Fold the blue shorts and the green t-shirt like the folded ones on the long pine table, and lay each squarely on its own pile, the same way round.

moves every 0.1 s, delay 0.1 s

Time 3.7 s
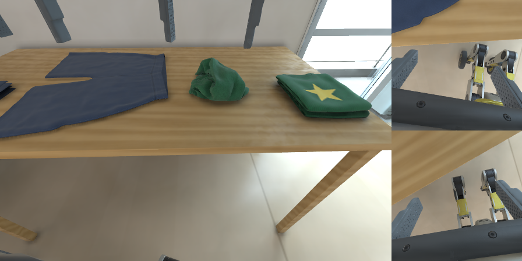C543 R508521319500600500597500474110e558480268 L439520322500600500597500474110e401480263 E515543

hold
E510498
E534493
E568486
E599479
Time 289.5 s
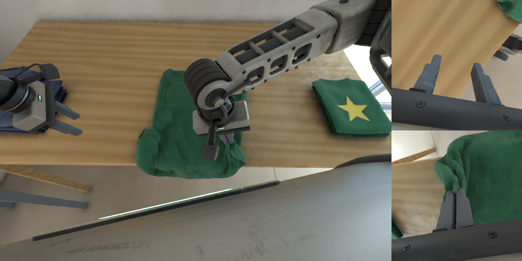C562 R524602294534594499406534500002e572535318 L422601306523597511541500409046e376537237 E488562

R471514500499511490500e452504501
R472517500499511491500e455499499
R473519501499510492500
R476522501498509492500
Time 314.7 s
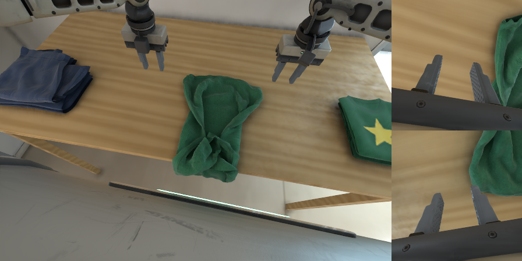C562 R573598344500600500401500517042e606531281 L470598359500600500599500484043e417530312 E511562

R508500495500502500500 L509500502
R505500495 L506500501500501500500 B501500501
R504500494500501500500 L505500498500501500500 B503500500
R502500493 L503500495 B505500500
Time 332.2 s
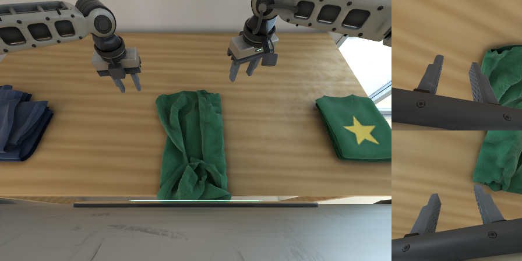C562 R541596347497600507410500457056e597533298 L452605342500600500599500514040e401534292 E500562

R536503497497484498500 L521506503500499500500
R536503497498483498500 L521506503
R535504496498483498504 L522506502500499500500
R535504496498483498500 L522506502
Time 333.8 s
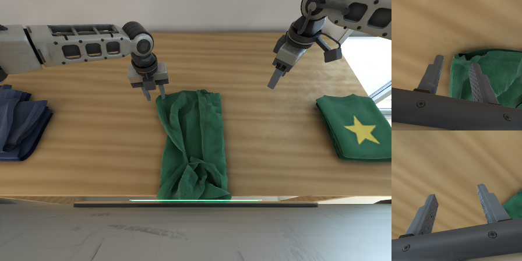C562 R567598344500600500435500424060e611532288 L469620344500600500599500516040e416542300 E500562

L500514501
hold
hold
L500501500500500500490
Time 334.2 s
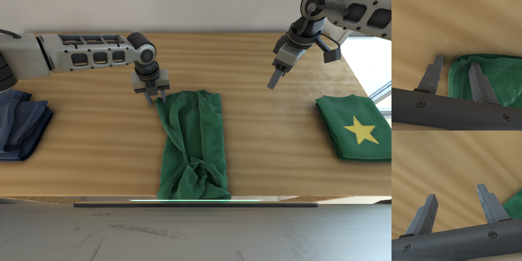C562 R567598344500600500435500424060e611532288 L469625345500600500599500516040e418544300 E500562

hold
hold
hold
L499501499499499500490
hold
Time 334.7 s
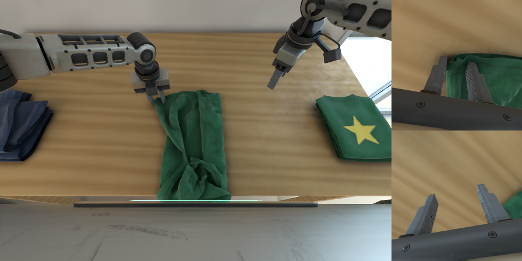C562 R567598344500600500435500424060e611532288 L469625345500600501599500516030e418544300 E500562

hold
hold
L499501500500500501490
hold
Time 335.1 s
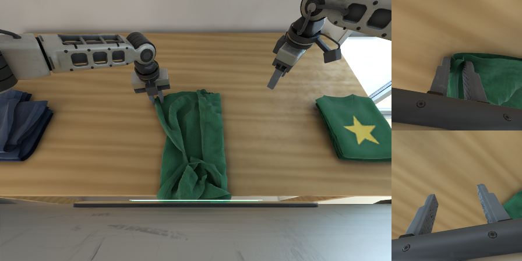C562 R567598344500600500435500424060e611532288 L469625344501600500599499517010e418544300 E500562

hold
hold
L499501500500500500495
L499501500500500500495
hold
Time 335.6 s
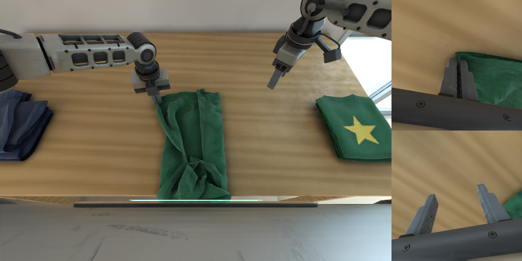C562 R567598344500600500435500424060e611532288 L469625345500600500599500517003e418544300 E500562

hold
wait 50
L501489502503502501500
L504477505506503502500
L508471508508504506500
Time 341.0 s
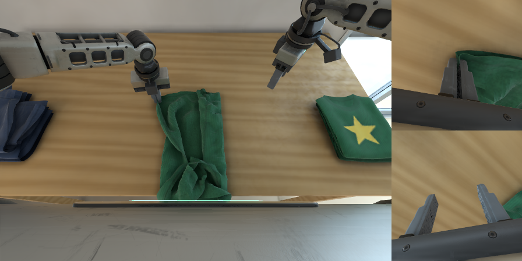C562 R567598344500600500435500424060e611532288 L469622345500600503599500515003e417543300 E500562

L511475509509505510500
L516480510509505513500
L520486510509505515500
L523492509507505516500
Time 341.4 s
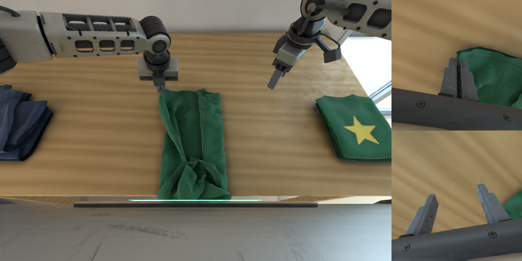C562 R567598344500600500435500424060e611532288 L475612349485598516599513509003e422538303 E500562

L525499507505506517500
L525503506504506517500e550500507
L524507504504505516500e550504503
L522511503503505514500e548510499
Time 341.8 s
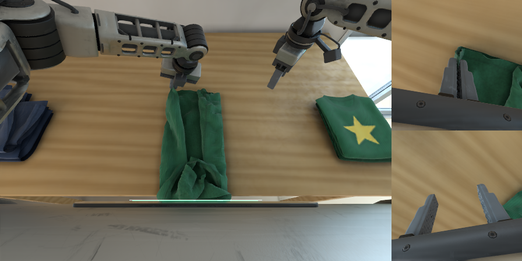C562 R567598344500600500435500424060e611532288 L485612352464590526593537503003e442537308 E500562

L520517502502504513500e546516494
L515520501501503511500e539518491
L510520500502502508500e530517491
L504512500
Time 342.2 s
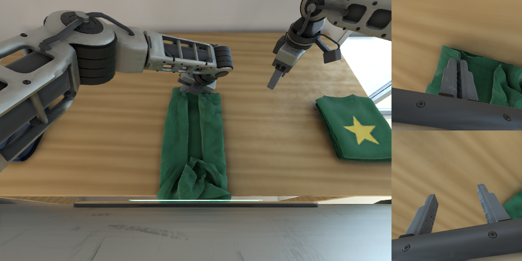C562 R567598344500600500435500424060e610532288 L492620353450581530585553499003e461543306 E500562

hold
L500500500500500500500
hold
hold
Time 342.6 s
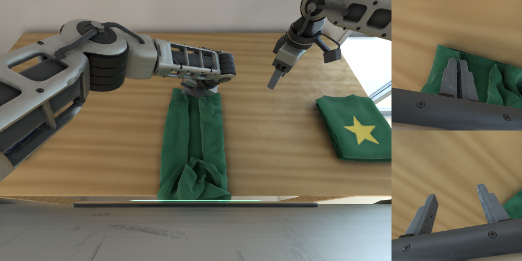C562 R567598344500600500435500424060e611532288 L493621353448580531584554500003e465545305 E500562

hold
L498500500500500500507
L496498500500500500515
L496497500
